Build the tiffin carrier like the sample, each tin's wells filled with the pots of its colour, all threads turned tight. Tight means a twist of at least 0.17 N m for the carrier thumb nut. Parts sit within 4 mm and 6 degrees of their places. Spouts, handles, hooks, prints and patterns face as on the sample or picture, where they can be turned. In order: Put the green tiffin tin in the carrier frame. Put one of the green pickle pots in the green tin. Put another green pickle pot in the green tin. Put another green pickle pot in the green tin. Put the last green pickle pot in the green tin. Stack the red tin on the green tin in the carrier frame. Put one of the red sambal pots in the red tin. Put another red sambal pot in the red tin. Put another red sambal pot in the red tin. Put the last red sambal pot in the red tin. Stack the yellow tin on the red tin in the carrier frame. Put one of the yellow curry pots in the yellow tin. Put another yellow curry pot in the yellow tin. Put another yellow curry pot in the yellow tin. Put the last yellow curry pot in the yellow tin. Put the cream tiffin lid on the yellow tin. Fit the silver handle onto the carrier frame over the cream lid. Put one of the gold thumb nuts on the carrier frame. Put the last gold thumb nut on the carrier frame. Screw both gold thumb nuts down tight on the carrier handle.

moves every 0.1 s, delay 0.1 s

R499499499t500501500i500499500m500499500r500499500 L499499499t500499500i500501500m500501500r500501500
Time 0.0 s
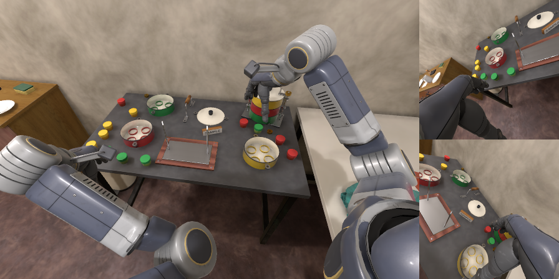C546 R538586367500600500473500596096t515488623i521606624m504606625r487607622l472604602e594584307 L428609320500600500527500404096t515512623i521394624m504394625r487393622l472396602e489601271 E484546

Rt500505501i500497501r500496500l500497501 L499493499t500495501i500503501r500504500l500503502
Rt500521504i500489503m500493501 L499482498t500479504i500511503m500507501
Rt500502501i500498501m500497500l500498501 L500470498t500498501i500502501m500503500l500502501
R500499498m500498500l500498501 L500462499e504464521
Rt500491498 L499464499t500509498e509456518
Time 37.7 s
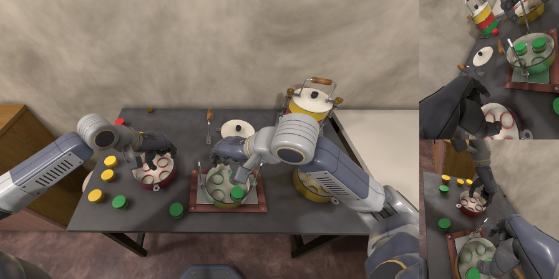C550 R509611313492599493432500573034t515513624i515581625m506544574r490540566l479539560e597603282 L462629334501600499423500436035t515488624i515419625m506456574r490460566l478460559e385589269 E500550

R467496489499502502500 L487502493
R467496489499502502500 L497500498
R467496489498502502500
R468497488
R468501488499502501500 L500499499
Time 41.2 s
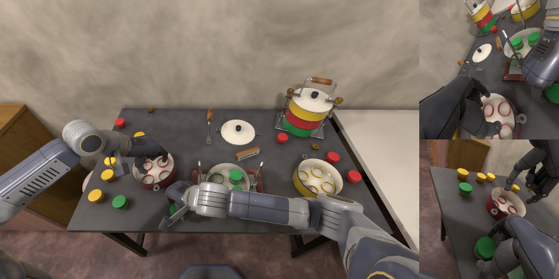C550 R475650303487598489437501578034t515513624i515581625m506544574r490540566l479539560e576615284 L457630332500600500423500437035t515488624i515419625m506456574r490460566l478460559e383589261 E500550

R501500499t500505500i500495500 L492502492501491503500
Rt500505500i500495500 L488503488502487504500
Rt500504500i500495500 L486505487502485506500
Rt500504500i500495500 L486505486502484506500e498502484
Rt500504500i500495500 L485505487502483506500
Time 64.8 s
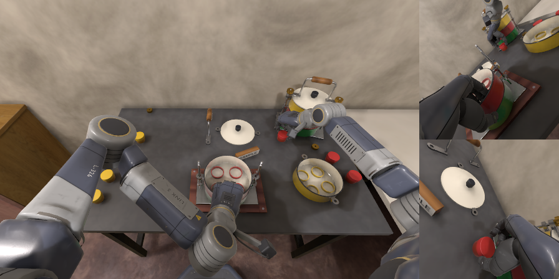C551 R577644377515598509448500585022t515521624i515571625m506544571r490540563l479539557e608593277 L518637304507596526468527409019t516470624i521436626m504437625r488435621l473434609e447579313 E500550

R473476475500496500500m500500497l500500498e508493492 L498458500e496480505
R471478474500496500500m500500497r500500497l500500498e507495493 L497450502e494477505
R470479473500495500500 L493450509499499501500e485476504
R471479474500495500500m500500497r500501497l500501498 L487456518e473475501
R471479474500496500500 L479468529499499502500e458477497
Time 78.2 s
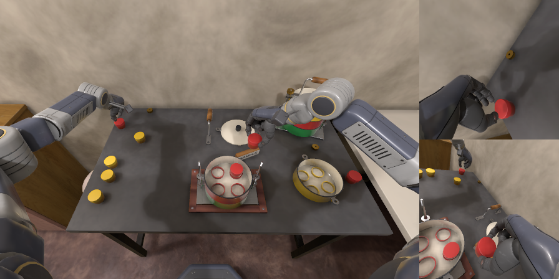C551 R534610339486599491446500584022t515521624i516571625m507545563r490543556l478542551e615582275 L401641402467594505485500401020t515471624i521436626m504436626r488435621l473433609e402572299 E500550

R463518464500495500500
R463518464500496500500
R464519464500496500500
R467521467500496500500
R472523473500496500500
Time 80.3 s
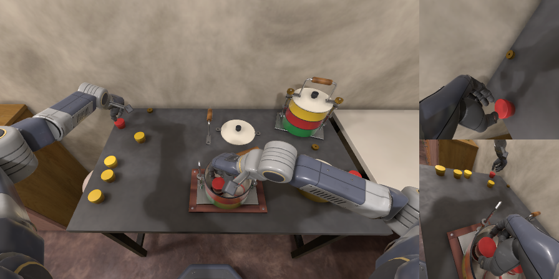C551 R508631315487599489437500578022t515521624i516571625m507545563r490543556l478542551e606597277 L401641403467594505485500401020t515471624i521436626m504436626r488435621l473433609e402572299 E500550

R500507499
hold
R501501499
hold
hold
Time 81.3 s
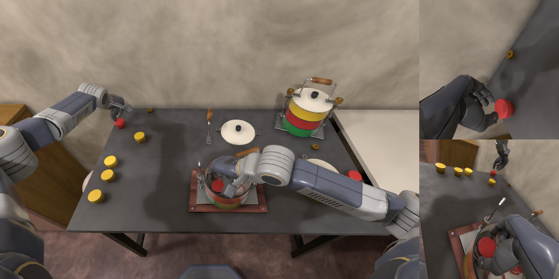C551 R508634315487599489437500578024t515520625i515572626m507545563r490543556l478542551e606598276 L401641403467594505485500401020t515471624i521436626m504436626r488435621l473433609e402572299 E500550

Rt500496500i500504500
Rt500494500i500507500m500499505r500498504l500499504
R501497499t500496500m500498507r500499503l500499503
R501485499m500499509r500498507l501498506
R502472499r500500504l500500503
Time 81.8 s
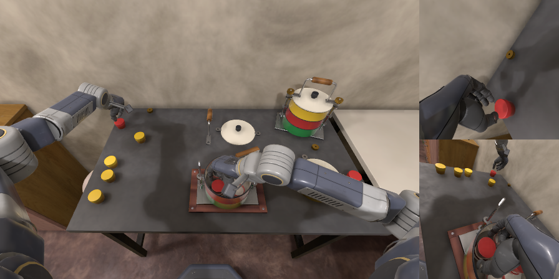C551 R508633315487598489437500578033t515513625i516580626m507543568r490542559l478541554e606598276 L401641403467594505485500401020t515471624i521436626m504436626r488435621l473433609e402572299 E500550

R513463501m500501504r500500504l500500503e510480506
R526461503500501500500r500500502l500500502e518476496
R536463504r500500502e523478484
R541467504500501500500m500500501e523481477
R544469505500502500500r500500501l501500501e522484473
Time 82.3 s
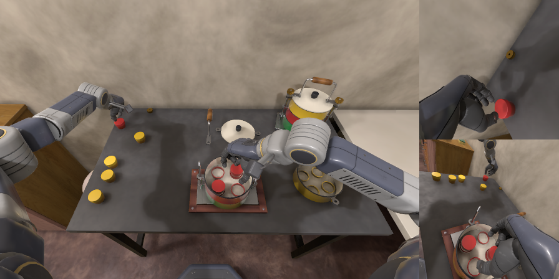C551 R520614317487599489438500578034t515513625i516581626m507544573r490541564l478540558e612588275 L401641403467594505485500401020t515471624i521436626m504436626r488435621l473433609e402572299 E500550

R545471505r500499501e519487472
R546477506500501500500e515492470
R548483506500501500500r500499501l500499501e512495469
R551492506500502500500
R552501506
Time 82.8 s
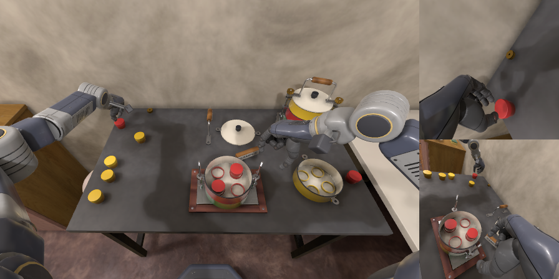C551 R546602320486599490440499580034t515513625i516581626m507544574r490540566l479539559e622582258 L401641403467594505485500401020t515471624i521436626m504436626r488435621l473433609e402572299 E500550

R551509507500502500500
R550516507e499510475
R548521506499501500500e498509478
R547523505500501499500e497509482
R546523505500502499500e496509486
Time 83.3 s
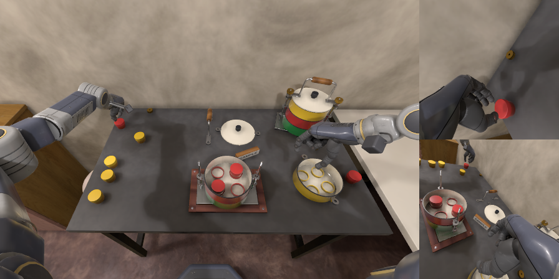C551 R573609323485598490443500582034t515513625i516581626m507544574r490540566l478539559e622588242 L401641403467594505485500401020t515471624i521436626m504436626r488435621l473433609e402572299 E500550

R547523506e497508491
R547523506500501500500e497506495
R547523506500501499500e498504498
R546523506500502499500e499502502
R546523506e499502505
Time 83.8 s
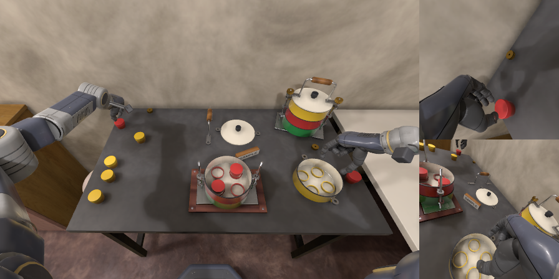C551 R596621326485598490445500583034t515513625i516581626m507544574r490540566l478539559e620592237 L401641403467594505485500401020t515471624i521436626m504436626r488435621l473433609e402572299 E500550

R546523506501501500500e500500509
R546523506501502499500e501498512
R547523506500502499500e501497516
R544522505e501496520
R533520503500501499500e500497517
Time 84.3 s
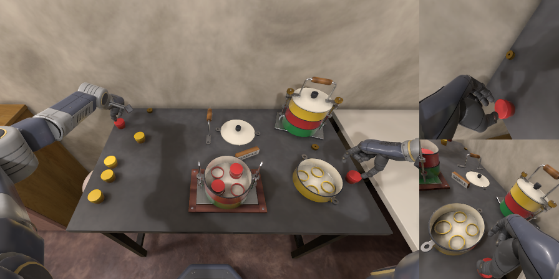C550 R624635330485598491447500585034t515513625i516581626m507544574r490540566l478539559e620592242 L401641403467594505485500401020t515471624i521436626m504436626r488435621l473433609e402572299 E500550

R521517502e499499513
R510509501
hold
R500499499
hold
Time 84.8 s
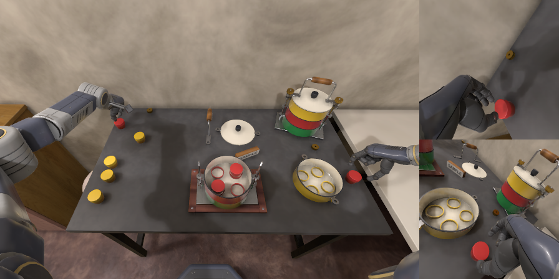C551 R632641331485598491448500585034t515513625i516581626m507544574r490540566l478539559e620591248 L401641403467594505485500401020t515471624i521436626m504436626r488435621l473433609e402572299 E500550

R499501498
R499508499
R499515499
R499518499
R499516499
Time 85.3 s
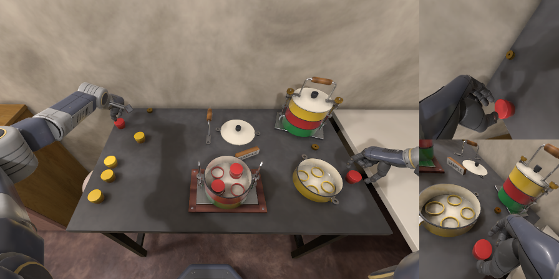C551 R632645331485599491448500586034t515513625i516581626m507544574r490540566l478539559e619593248 L401641403467594505485500401020t515471624i521436626m504436626r488435621l473433609e402572299 E500550

R499509499
hold
hold
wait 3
R498499499
hold
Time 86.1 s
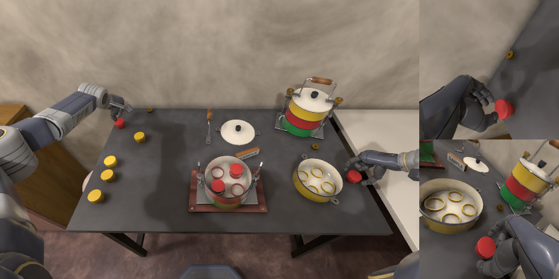C551 R632650331486599491448500585034t515513625i516581626m507544574r490540566l478539559e618594249 L401641403467594505485500401020t515471624i521436626m504436626r488435621l473433609e402572299 E500550

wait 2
Rt500505500i499495500
R500500499
Rt500505500i500495500
Rt500504500i500494500
Rt500504500i500494500
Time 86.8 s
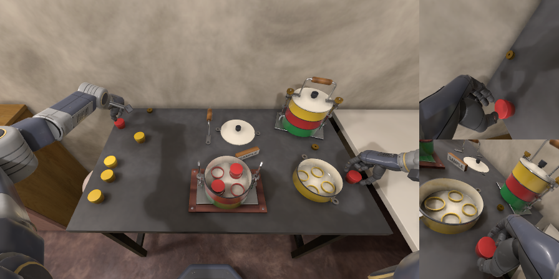C551 R632650331486599491448500585028t515517625i515576626m507544574r490540566l478539559e618595248 L401641403467594505485500401020t515471624i521436626m504436626r488435621l473433609e402572299 E500550

Rt500504500i500494500
Rt500503499i500496499
R499497499t500508498i501492498m500500498r500500498l500500499
R497485499500499501500t501514497i502487497m500500497r500500497l501500497
R494470498500497501500t501515497i502486497m500500497e507487497
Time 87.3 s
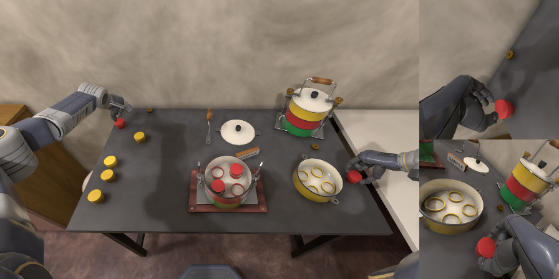C551 R631649331485598491448500585023t515519624i515572625m507544573r490540565l478539559e618595248 L401641403467594505485500401020t515471624i521436626m504436626r488435621l473433609e402572299 E500550

R484461497501491500500i502486497m500500497r500500497l501501497
R474458495500484500500t501515498m500500497r500500497l501501497
R469457495500482500500m500500497
R468457495500481500500m500500497r500500497l500500498
R468458494500481500500e506482510
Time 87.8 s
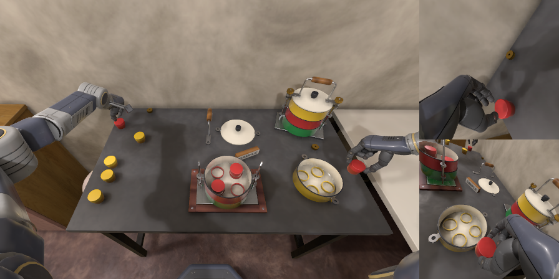C551 R620628329488599488429500571022t515521624i515571625m507544568r490540561l479540554e621588248 L401641403467594505485500401020t515471624i521436626m504436626r488435621l473433609e402572299 E500550

R468460494500481500500i501486497m500500497r500501497l500500498e505481512
R466464494499481501500e503483514
R463467494500481501500t502514497m500500497l500501498
R461472493500481501500
R460475492500481500500m500501498r499501499l500501499
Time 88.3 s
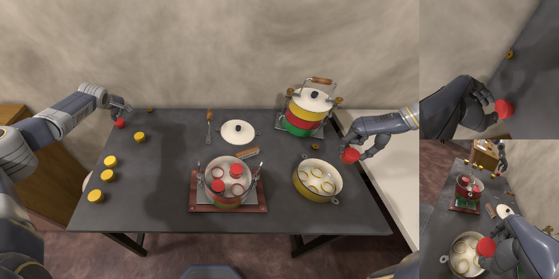C551 R604610327492599485410500545022t515521625i515571625m507544565r490541557l479540552e624579253 L401641403467594505485500401020t515471624i521436626m504436626r488435621l473433609e402572299 E500550

R458480492500481500500e500484517
R456484492499481500500e500480517
R453489492499481501500t501514497r500501499l500501500e496488521
R451493491500481501500e492497525
R450496491500481501500e490500526 L500500499
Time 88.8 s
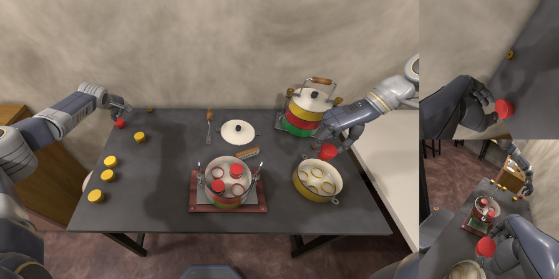C551 R578600323499598483400500506022t515521624i515571625m507545563r490542556l478542551e623573262 L401641403467594505485500401020t515471624i521436626m504436626r488435621l473433609e402572299 E500550

R449498491500482500500e487499530
R448499491500482500500e484500532
R448500490500481501500e481500534
R449500490500481501500e477499536
R449500491500481500500e473498537
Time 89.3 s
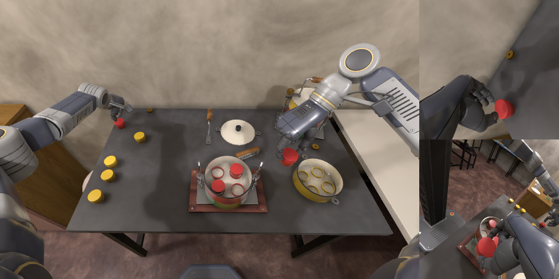C551 R550599318505598483404500470022t515521624i515571625m507545563r490542556l478542551e616572278 L401641403467594505485500401020t515471624i521436626m504436626r488435621l473433609e402572299 E500550

R449505491500482500500e470499536
R451513491500483501500e467504533
R460527492500486501500e471514523
R472541494500489501500e478519513
R486549496e487523503
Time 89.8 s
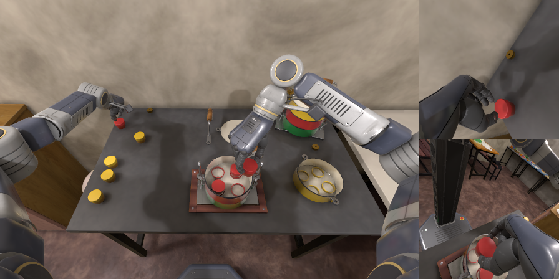C551 R526608315510598485418500443022t515521624i515571625m507545563r490542556l478542551e601574295 L401641403467594505485500401020t515471624i521436626m504436626r488435621l473433609e403572299 E500550

R495551498e494524496
R500543499501500500500
R502531499
R501516499
R500504499500500501500
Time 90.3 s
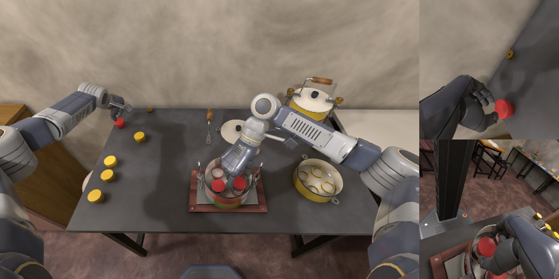C551 R523630314511598486420500440022t515521624i515571625m507545563r490542556l478542551e597585294 L401641402467594505485500401020t515471624i521436626m504436626r488435621l473433609e402572299 E500550

hold
R501499499
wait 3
R501500499
hold
hold
R501499499t500514497i502485497r500501500
hold
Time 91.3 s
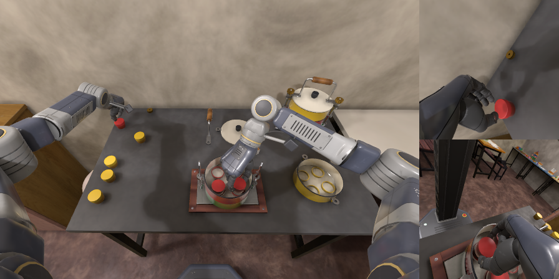C551 R524631314510598486420499440022t515521624i515571625m507545563r490542556l478542551e597586294 L401641403467594505485500401020t515471624i521436626m504436626r488435621l473433609e402572299 E500550

Lt499501500i500498500m500501499
Lt499510502i499488502m500507494r500505498l500501500
Lt499525502i497473502m501519476r501518485l503512495
Lt500535500i495466499m502518462r502527463l506526479
Lt501532497i496471496m502511461r502519452l506526461
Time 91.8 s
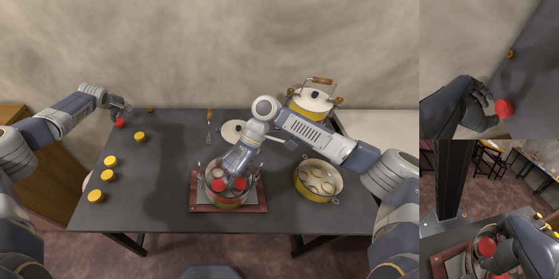C551 R524631314510598486420499440022t515521624i515571625m507545563r490543556l478542551e597586294 L401641403467594505485500401031t514480626i520423628m504445617r488442617l474437608e402572299 E500550

Lm501503474r501507465l502514458
Li499494498l501503475
Lm500500495r500498494l500499489
Lr500499496l500499497
R500501498 L501502498500500501500t500492501i500508501l500499497
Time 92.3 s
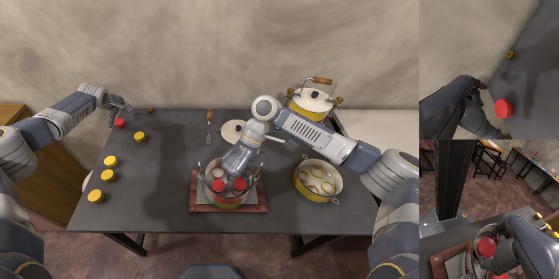C551 R524631314510598486420499440022t515521624i515571625m507545563r490543556l478542551e597586294 L401641403467594505485500401071t515512623i515395624m506457576r490461570l479462563e402572299 E500550

R501505498 L501507498t500484501i500511501m500500499
R501507498 L501511499t500485501i500512501
R500508498 L500513499t500488500i500513500
R500506499 L501513499t500498500i500504500
R501502499 L501511499500500501500t500493500i500508500m500500499r500499499l500500499
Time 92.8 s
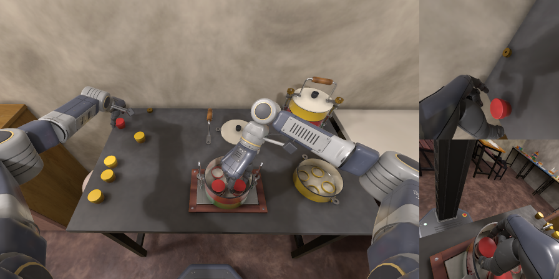C551 R524634314510598485420499440022t515521624i515571625m507545563r490543556l478542551e597587293 L401646403466594505485500401048t516496624i515409625m506456574r490460566l479461559e404574300 E500550

L501506499t500495500i500504500m500501500r500499500l501500500
L501502498t500496500
Lt500491500i500509500m500500498r500500498l500500499
Lt500499500i500503500m500499500r500501500l500500501
Lt500493500i500507500m500500499r500500499l500500499
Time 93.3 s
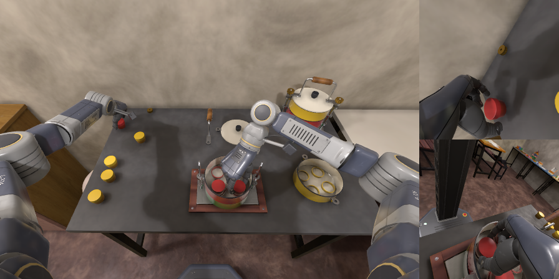C551 R524634314510598486420499440022t514521624i515571625m507545563r490543556l478542551e597588293 L401649403466594505485500401037t516489624i515418625m506457574r490459566l479461559e405577300 E500550

Rt501507499i501493499 Lt500497500i500505500m500500501r500500501l500500501
R500499499t500501500i500499500 L501500499m500500501
Rt500498500i500501500 Lt500497500i500505500
Rt500497500i500503500 Lt500496500i500505500
Rt500497500i500503500 Lt500496500
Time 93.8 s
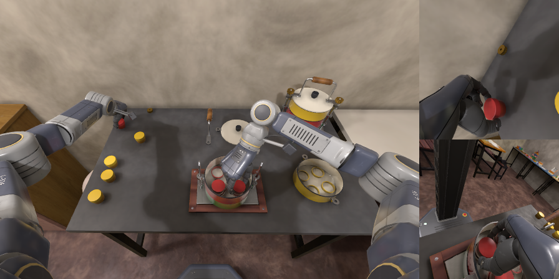C551 R524634314510598486420499440025t514519625i515573626m507545563r490543556l478542551e597588293 L401650403466594505485500401027t515483625i515426625m506456574r490460566l478461560e406577300 E500550

R501499499t500493500i500508500m500499503r500499502l500499501 Lt500499500i500501500
Rt500495500i500506500m500499507r500500504l501498505 Lt500494499i500506499m500500499r500500499l501500499
Rm500498507r500499504l500499503 Lt500488498i501511498m500500497r500500497l501500497
R500492499m500500506l501498504 Lt501486497i502514497
R500479499t501500500m500500505r500497504l501498503e501488505 Lm500500497r500500497
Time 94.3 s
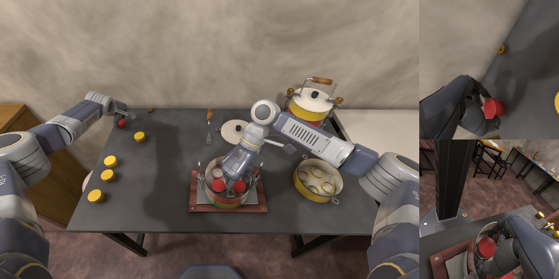C551 R524634314510598486420499440034t514513624i515581626m507543569r490542560l478540555e597588293 L401650403466594505485500401023t515481624i515428625m506456573r490460565l479461559e406577300 E500550

R505469493501503500500r500498504e510486499 L502491497t501485497i501515496m500500497r500500497l501500498
R515466483501507501500r500499505l500500502e523490484 L505479495500501500500m500500497l501499498e491485498
R525468474501512503500r500500502e533496469 L516472488500503500500m500500497r500500497l500500498
R531472468502515504500r500500502l500500501 L532475477500506500500m500500497r500500497l500500498
R533476466502516504500l500500501 L542480470500507500500
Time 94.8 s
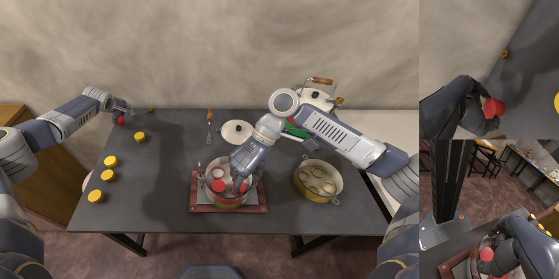C551 R530620308507599486415499448034t515513624i515581626m507543574r490540565l479539558e607583286 L404643400466594506483500402022t515480624i515429625m506456568r490460561l479460555e402571298 E500550

R534479467502517503500 L544483469500508500500m500500497r500499497l500499498
R535484473502517503500e525505438 L545484470500508500500e490486492
R536490480502517504500e518506436 L545484470500508499500e494486495
R538496487502517504500e509509439 L544484470499508499500m500499498r500499499l500499499e496488496
R540503494502517504500e500512444 L544484470499508500500e498490498
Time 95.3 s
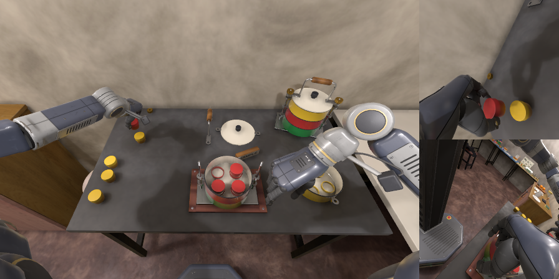C550 R547610293496600491403494477034t515513624i515581626m507543574r490540566l478539559e621586253 L427634385467594512468501405022t515480624i514429625m506456564r490459557l478459552e393563292 E500550

R542510503502517503500e495512452 L544483470500508500500e500490501
R543516510501516503500e493511462 L545483470500508500500r499499499l500499499e502491503
R542520514502516503500 L544484470499508500500e504493505
R542522517502516503500 L544485471499509500500e506491507
R542523518502516503500 L544484471500509499500e509491509
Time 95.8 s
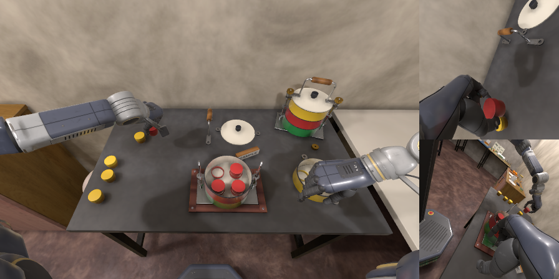C550 R567615295487599497401488505034t515513624i515581626m507543574r490540566l478539559e618593228 L449626371469594516456500410022t515480624i514430625m506455563r490458556l478458551e393558293 E500550

R542523518503516503500 L544484470500508499500e513492512
R542523517503517503500 L543484469499508500500e514492513
R541522517503517503500 L544483470499508500500e516492515
R541522518502516503500 L544484470500508500500e521494517
R541522518502516503500 L543484470500508500500e522492517
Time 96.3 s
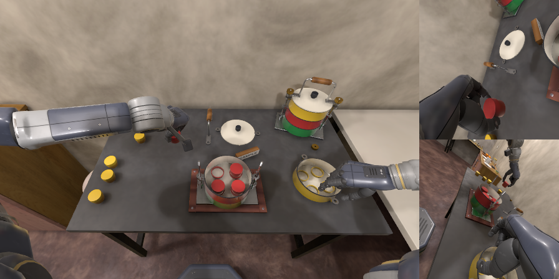C550 R592629306480598507410479537034t515513624i515581626m507543574r490540566l478539559e613599223 L475617353472594520441500419022t515480624i514430625m506455563r490458556l478458551e399553299 E500550

R534522515502514502500 L543485470500508500500e527492518
R523518510502510501500 L543484471500508500500e529491518
R512513505501505500500 L542493470500508500500t500485497i503515497r500499500e531496518
R504505501 L540506471500508499500e534505517
L532524478499506499500
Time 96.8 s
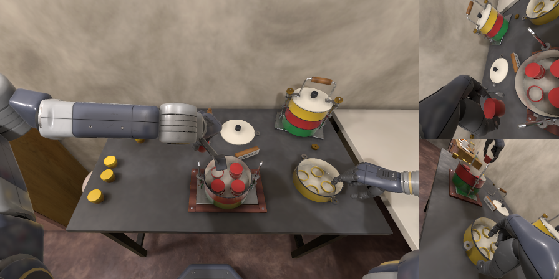C550 R608639313478597514421474555034t515513624i515581626m507543574r490540566l478539559e612602225 L499609337476594525429500429022t515480624i515430625m506455563r490458556l478458551e414549308 E500550

L518540487499504500500
L507545493500502500500e512527506
Re500501501 L501537497e506522502
R499499499 L499523499e502516500
L499510499e500506500
